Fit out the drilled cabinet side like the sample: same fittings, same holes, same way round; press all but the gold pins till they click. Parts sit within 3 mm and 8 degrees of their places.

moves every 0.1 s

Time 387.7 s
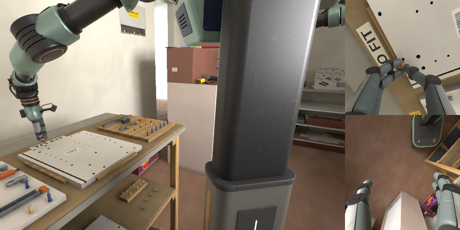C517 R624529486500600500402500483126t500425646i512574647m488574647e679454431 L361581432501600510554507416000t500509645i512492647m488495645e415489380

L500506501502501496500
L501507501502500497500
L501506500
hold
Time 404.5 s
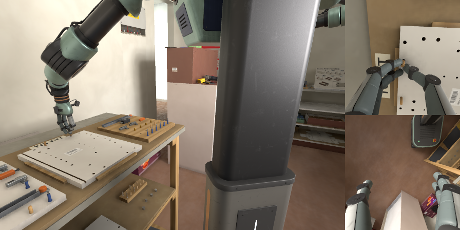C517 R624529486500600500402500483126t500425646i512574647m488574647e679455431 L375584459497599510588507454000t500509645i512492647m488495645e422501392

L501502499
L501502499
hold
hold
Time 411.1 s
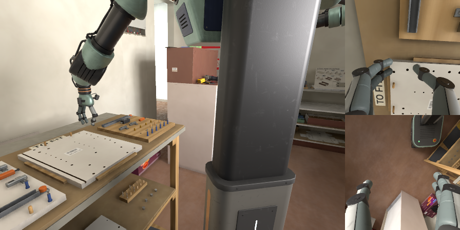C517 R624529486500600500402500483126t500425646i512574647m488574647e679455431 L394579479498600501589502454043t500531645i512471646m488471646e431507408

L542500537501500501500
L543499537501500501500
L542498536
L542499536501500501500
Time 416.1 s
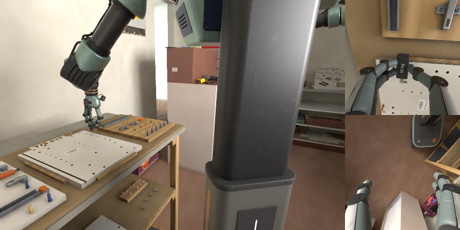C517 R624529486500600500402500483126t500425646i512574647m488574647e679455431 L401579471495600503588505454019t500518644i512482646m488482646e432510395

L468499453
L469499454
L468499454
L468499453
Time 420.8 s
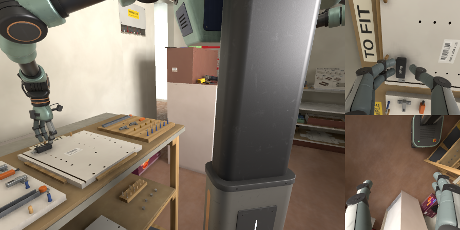C517 R624529486500600500402500483126t500425646i512574647m488574647e678455431 L373580428494600503588507454029t500523644i512477646m488477646e411477370

L535494540t500502501m500498500
L537498543t500502501
L539499545t500502501i500499500
L538498544
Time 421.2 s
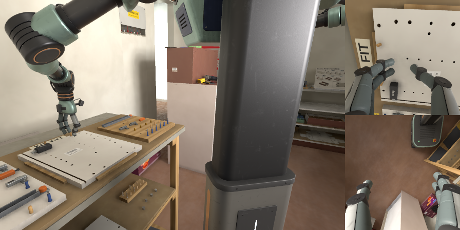C517 R623529486500600500402500483126t500425646i512574647m488574647e679455431 L388579446495600503589506454033t500525645i512475646m488475646e416490373

L538499543m500499500
L539500544
L538500544t500501500
L538499544
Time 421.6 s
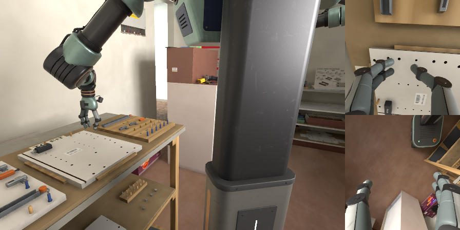C517 R624529486500600500402500483126t500425646i512574647m488574647e679455431 L401579462495600503588506454034t500526645i512475646m488475646e428507385

L538499544500500499500
L537499543
L537499543
L537499542
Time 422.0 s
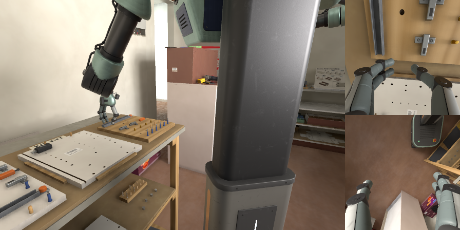C517 R624529486500600500402500483126t500425646i512574647m488574647e679455431 L417579480496600503589505454035t500527645i512475646m488475646e442517402

L538500543
L538500543
L536499542
L537499544500500500500
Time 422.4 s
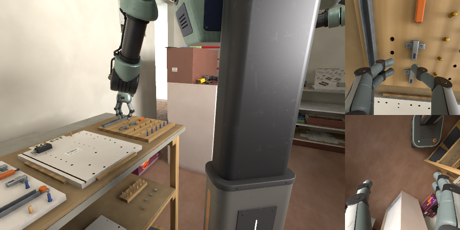C517 R624529486500600500402500483126t500425646i512574647m488574647e679455431 L433579499496600503589505454035t500527645i512475646m488475646e457519420

L536499542
L536500542500500500500
L531503535
L524506528
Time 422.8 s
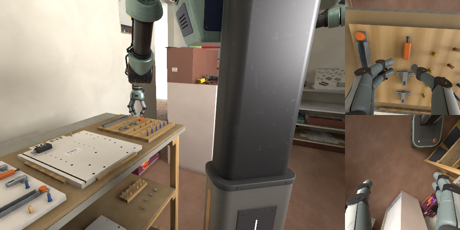C517 R624529486500600500402500483126t500425646i512574647m488574647e679455431 L449580517495600502589505454035t500527645i512475646m488475646e468512437

L516508518
L509507510
L503505503
L500501500
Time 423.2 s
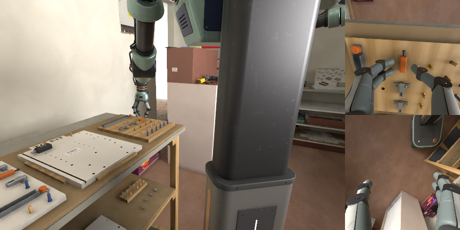C517 R624529486500600500402500483126t500425646i512574647m488574647e679455431 L453583522495600502589505454035t500527645i512475646m488475646e471508444

hold
hold
hold
L500503499t500497500i500504500m500503500
L500507498t500496500m500504500
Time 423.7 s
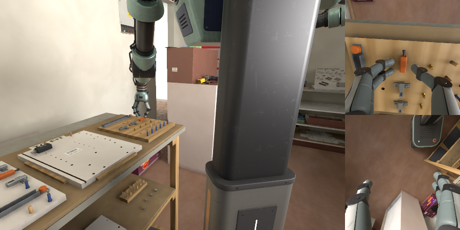C517 R624529486500600500402500483126t500425646i512574647m488574647e679455431 L453583522495600503589505454035t500527645i512475646m488475646e471508444

L500508498t500496500i500505500
L500507498t500496500i500505500m500504500
L500504499t500496500i500505500m500504500
L500502499t500496500i500505500
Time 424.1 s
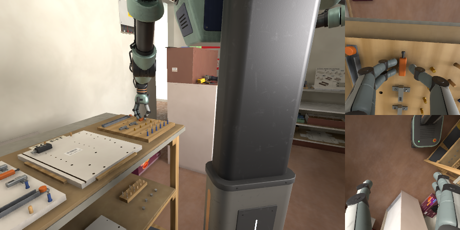C517 R624529486500600500402500483126t500425646i512574647m488574647e679455431 L453586522496600502589505454023t500521645i512481646m488480646e471507445

Lt500496500i500505500m500504500
Lt500496500i500505500m500504500
Lt500496500i500505500
Lt500496500i500505500m500504500
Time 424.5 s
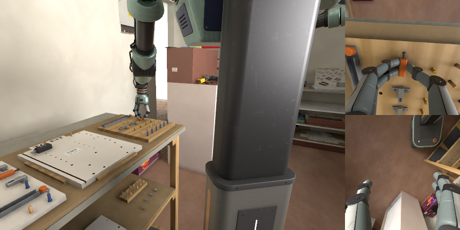C517 R624529486500600500402500483126t500425646i512574647m488574647e679455431 L453587522495600503589505454015t500517645i512486647m488484646e471507445

Lt500501501i500499500m500504501
Lt500499500i500501499m500499500
Lt500485494i500513495m500510496
Lt500470483i500525488m500521489
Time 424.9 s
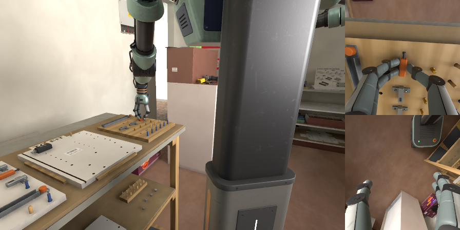C517 R624529486500600500402500483126t500425646i512574647m488574647e679455431 L453586522496600503589505454014t500516646i512486647m488485647e471507445

Lt500463474i500532482m500529484
L499495499t500464475
L499491498t500465476
L499488498m500529485
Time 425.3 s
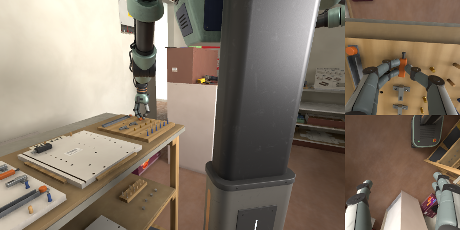C517 R624529486500600500402500483126t500425646i512574647m488574647e679455431 L453586522496600502589505454009t500513644i512487646m488486646e471507444

L498487496t500466477i500532482
L492485488
L484485476
L475490461
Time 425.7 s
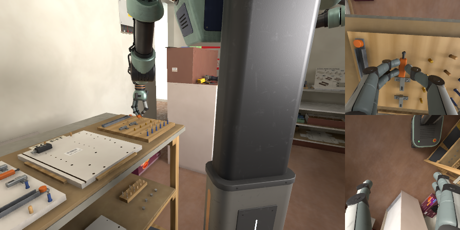C517 R624529486500600500402500483126t500425646i512574647m488574647e679455431 L451580519495600503589505454009t500513644i512487646m488486646e470512438

L469496453
L466500448
L466500450500500500500
L466500450
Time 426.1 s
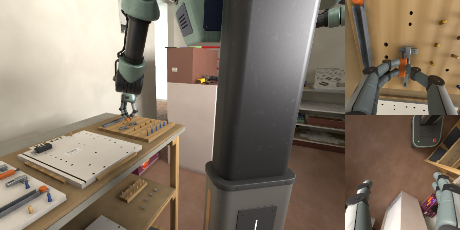C517 R624529486500600500402500483126t500425646i512574647m488574647e679455431 L437579498495600503589506454009t500513644i512487646m488486646e459520419

L466499449
L467499449
L467500450
L466500449
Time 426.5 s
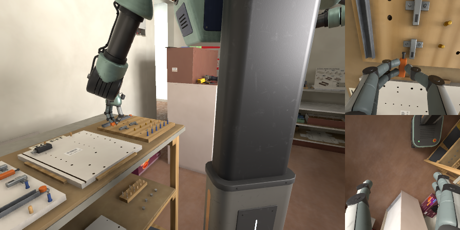C517 R624529486500600500402500483126t500425646i512574647m488574647e679455431 L423579477495600503589506454009t500513644i512487646m488486646e444519398

L467500451500500500500
L472503458
L477506465
L485507476
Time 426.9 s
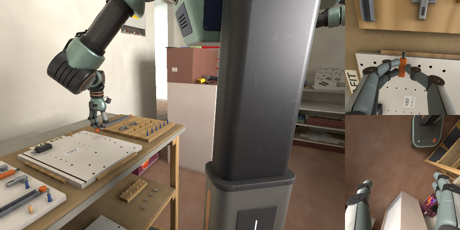C517 R623529486500600500402500483126t500425646i512574647m488574647e679455431 L411580459495600503588506454009t500513644i512487646m488486646e430509381

L491506486
L496504493
hold
L500499499500500501500
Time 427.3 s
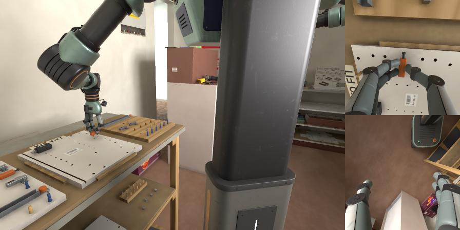C517 R624529486500600500402500483126t500425646i512574647m488574647e679455431 L408582456495600503589506454009t500513644i512487646m488486646e428506378

hold
hold
hold
hold
L501500500
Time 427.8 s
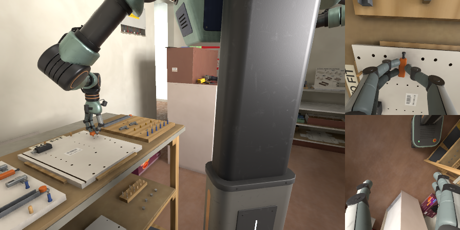C517 R624529486500600500402500483126t500425646i512574647m488574647e679455431 L408582456494600503588506454009t500513644i512487646m488486646e429507378

hold
hold
hold
L501503499500497500500t500466478m500530484
L501506499501495500500
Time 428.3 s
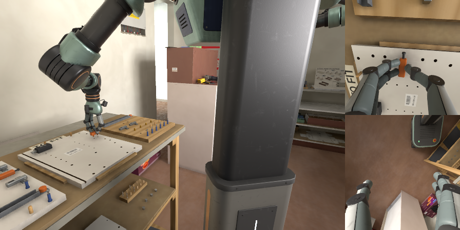C517 R624529486500600500402500483126t500425646i512574647m488574647e679455431 L409583456494600503589506455009t500513644i512487646m488486646e429507378

L501506499501496500500
L500504499
L500503499
L500504499
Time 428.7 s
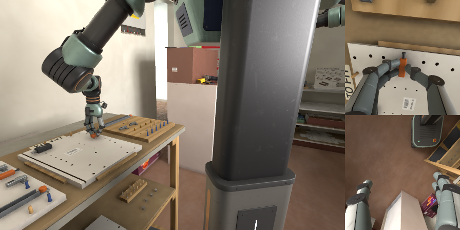C517 R624529486500600500402500483126t500425646i512574647m488574647e679455431 L409585456494600503591506458009t500513644i512487646m488486646e431508379

hold
hold
hold
L500500499
L500502498
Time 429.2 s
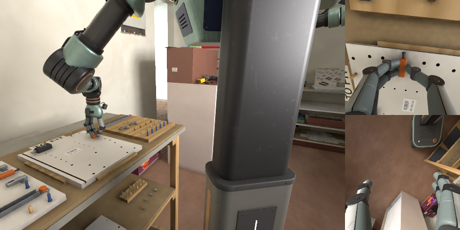C517 R624529486500600500402500483126t500425646i512574647m488574647e679455431 L409586456494600503591506458009t500513644i512487646m488486646e431509379

L500505498
L500508497
L499511496
L499513495
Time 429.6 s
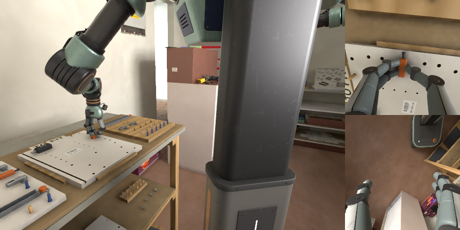C517 R624529486500600500402500483126t500425646i512574647m488574647e679455431 L409587456494600504591507458009t500513644i512487646m488486645e432510379

L499513495t500465476i500531483m500529485
hold
L498513495
hold
L498511495t500473485i500525489m500522490
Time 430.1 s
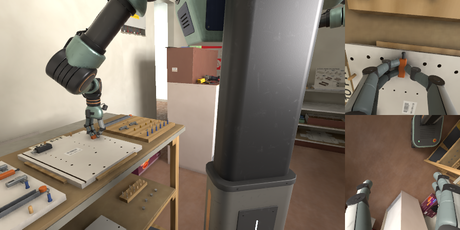C517 R625529485500600500402500483126t500425646i512574647m488574647e679455431 L409587456493600505590508458009t500512643i512487646m488486645e432510379

L499505497t500490496i500509497m500508497
L500498499t500501500i500499500m500499500
L500497499t500502500i500498500m500498500
L501496500t500503500i500497500m500498500
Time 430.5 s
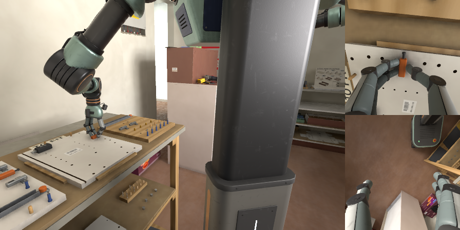C517 R623529486500600500402500483126t500425646i512574647m488574647e679455431 L409587456494600503591506458014t500516644i512485646m488484646e431509379

L504488503t500503500i500496500m500497500
L509480508t500508500i500492500m500493500
L519479520499501499500t500507501m500494501
L528485531499502499500t500506501
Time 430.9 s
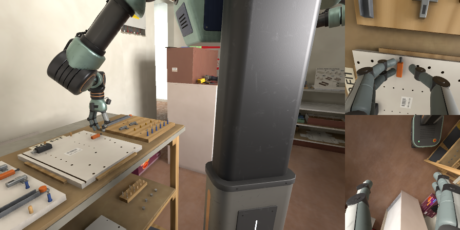C517 R624529486500600500402500483126t500425646i512574647m488574647e679455431 L414580462495600503590506457028t500523645i512478646m488478646e432510381

L534492539500503499500
L536498540499503499500m500499500
L533503536i500499500m500499500
L527507528500502500500
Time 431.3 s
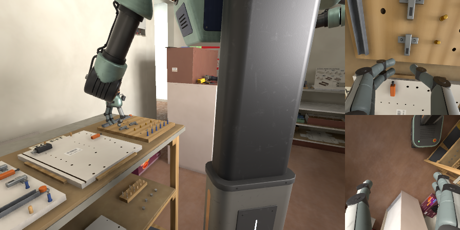C517 R624529486500600500402500483126t500425646i512574647m488574647e679455431 L428580477496600502589504455031t500524645i512476647m488477647e446520397

L518509518
L510508510
L503505503
hold
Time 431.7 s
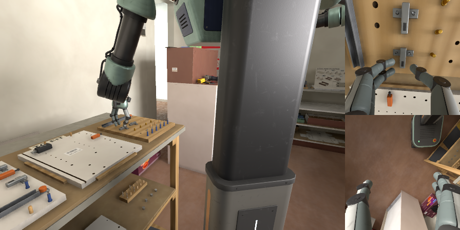C517 R624529486500600500402500483126t500425646i512574647m488574647e679455431 L432583481496600502588504454031t500524645i512476647m488476647e453522403

Lt500501500
L500499499
L500500499t500496500i500504500m500504500
L499504499i500505500m500505500
L499508499m500505500
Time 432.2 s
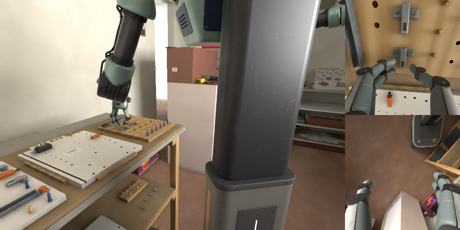C517 R624529486500600500402500483126t500425646i512574647m488574647e679455431 L432583481496600502588505454028t500523645i512478647m488478647e453522403

L499508499t500496500i500505500m500505500
L500507499t500496500i500505500m500505500
L500504499t500496500i500505500m500505500
L500502499t500496500i500505500m500505500
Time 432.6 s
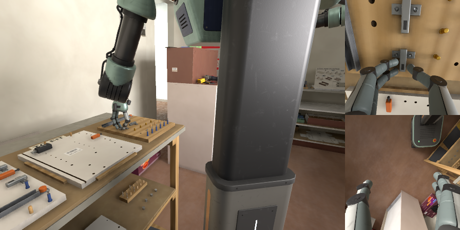C517 R624529486500600500402500483126t500425646i512574647m488574647e679455431 L432587482496600502588505454016t500518645i512484647m488485647e454523403

Lt500496500i500505500m500505500
Lt500496500i500505500m500505500
Lt500499500i500501500m500501500
Lt500492497i500506497m500506497
Lt500485492i500512494m500512494
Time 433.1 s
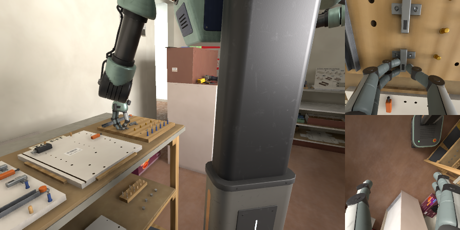C517 R624529486500600500402500483126t500425646i512574647m488574647e679455431 L432587481496600502588505454010t500515645i512488646m488488647e454523403

Lt500479489i500516492m500516492
Lt500480490i500515493
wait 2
L500496499
L500492499
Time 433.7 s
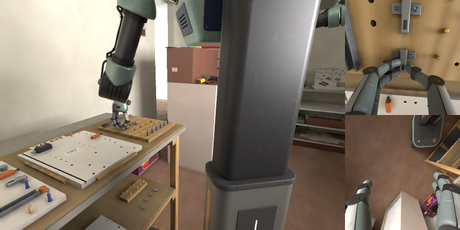C517 R624529486500600500402500483126t500425646i512574647m488574647e679455431 L432587481496600502588505454008t500514645i512488646m488489646e454523403

L499487499
L499484497
L496483487
L493485475
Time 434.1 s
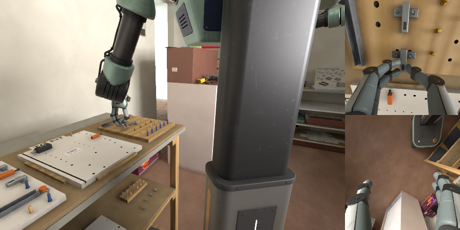C517 R624529486500600500402500483126t500425646i512574647m488574647e679455431 L431581480496600502588505454008t500514645i512488646m488489646e451522400

L488491460
L485497450
L484500447
L485500448500499500500
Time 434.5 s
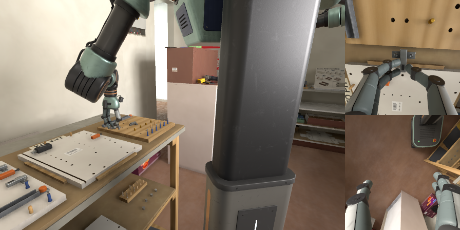C517 R624529486500600500402500483126t500425646i512574647m488574647e679455431 L426579461496600502588505454008t500514645i512488646m488489646e438515381

L488503456
L491506464
L494507476500500500500
L496506486
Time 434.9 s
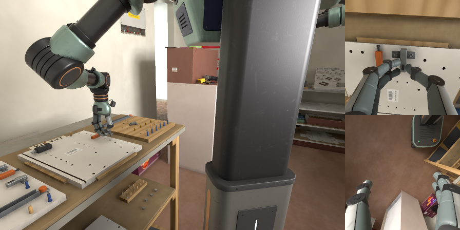C517 R624529486500600500402500483126t500425646i512574647m488574647e679455431 L421581446495600502589505454008t500514645i512488646m488489646e429503368

L498503493
hold
hold
L500500499
L500502499500502500500
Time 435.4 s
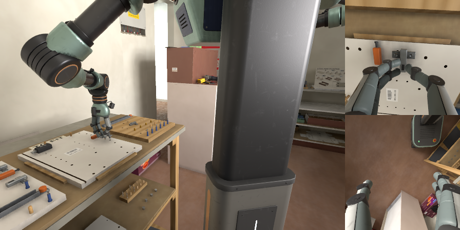C517 R624529486500600500402500483126t500425646i512574647m488574647e679455431 L421582445495600502589505454008t500514645i512488646m488489646e428502367

L500504499500503500500
L500504499
L500504499500501500500
L500505499
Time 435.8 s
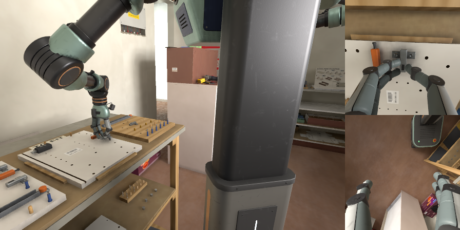C517 R624529486500600500402500483126t500425646i512574647m488574647e679455431 L421584445496600502587505452008t500514645i512488646m488489646e429504367

L500505499
L500505499
L500504499
L500502499
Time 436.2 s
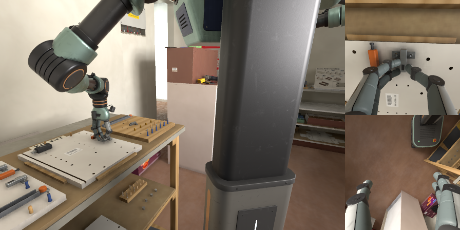C517 R624529486500600500402500483126t500425646i512574647m488574647e679455431 L421586445496600502587505452008t500514645i512488646m488489646e431506367

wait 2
Lt500485493i500511495m500512495
Lt500495498i500504499m500504499
Lt500501500i500499500m500499500
Lt500502500i500498500m500498500
Lt500503500i500497500m500497500
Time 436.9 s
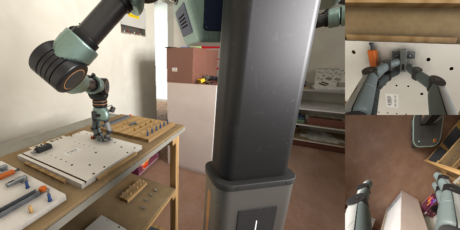C517 R624529486500600500402500483126t500425646i512574647m488574647e679455431 L421587445496600502587505452012t500516645i512487646m488487647e431506367

Lm500497500
Li500498500
Li500497500m500497500
Lt500501500m500497500
hold
L500497500
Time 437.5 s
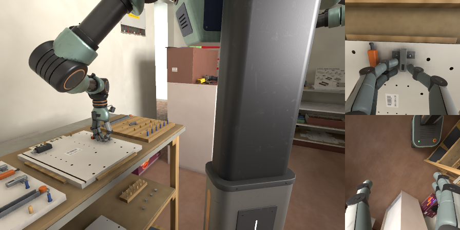C517 R624529486500600500402500483126t500425646i512574647m488574647e679455431 L421587445496600502587505451019t500519645i512482646m488482647e431506367

L500491501499500499500i500499500
L499486505499500497500
L496490516499500497500
L495498524499500497500
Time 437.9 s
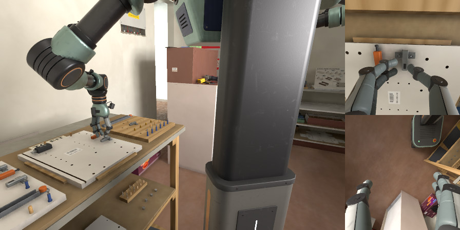C517 R624529486500600500402500483126t500425646i512574647m488574647e679455431 L420583448498600501587502451020t500519645i512482646m488482647e430505370

L497503519499500498500
L499506506t500501500
L500510497
L500512495t500501501
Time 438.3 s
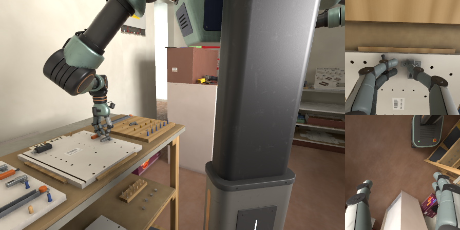C517 R624529486500600500402500483126t500425646i512574647m488574647e678455431 L419584453500600500587500451020t500518644i512482646m488482647e433510376

L499512495t500502502
L497512496t500504503
Lt500507504
Lt500508505
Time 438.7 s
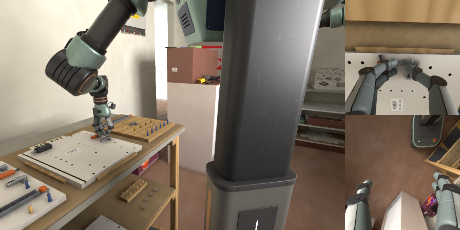C517 R625529485500600500402500483126t500425646i512574647m488574647e679455431 L420585452501600500587500451016t500514642i512482646m488482647e433510376

Lt500509505
L496512496t500510506
L496515495t500511506
L496516495t500512506
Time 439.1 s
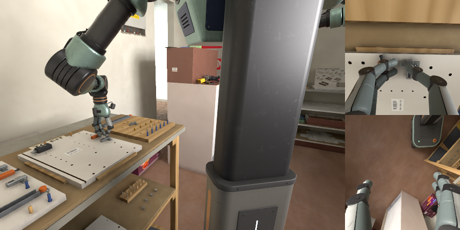C517 R625529485500600500402500483126t500425646i512574647m488574647e679455431 L420585453501600500587499451017t500515644i512482646m488482647e433510376

Lt500512505
L495517495t500514506
hold
Lt500515506
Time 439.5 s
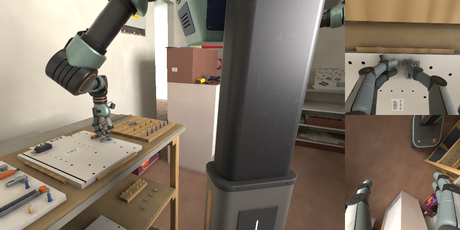C517 R625529485500600500402500483126t500425646i512574647m488574647e679455431 L420585453501600500587499451017t500516644i512482646m488482647e433510377

L496511495t500522505i500494500m500494500
L497500495t500523505
L501491502t500524504
L509483514t500519502i500498500
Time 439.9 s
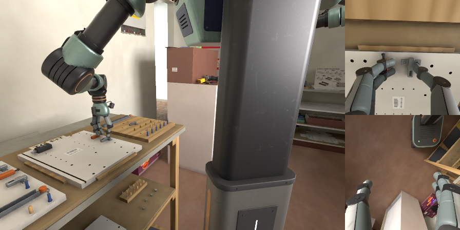C517 R623529486500600500402500483126t500425646i512574647m488574647e678455431 L419584453501600499587499451041t500535649i512477646m488477647e432509376

L516482530501499502500t500496498
L522489542501499502500t500487497
L525496550501499502500t500487497
L525498553t500492498
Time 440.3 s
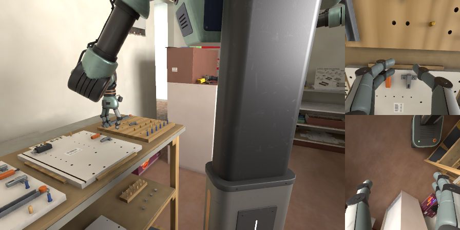C517 R624529486500600500402500483126t500425646i512574647m488574647e679455431 L427579469499600501588501452036t500529646i512476646m488476647e443518390

L524499552501499502500
L523500550
L521502546
L518506539501500501500
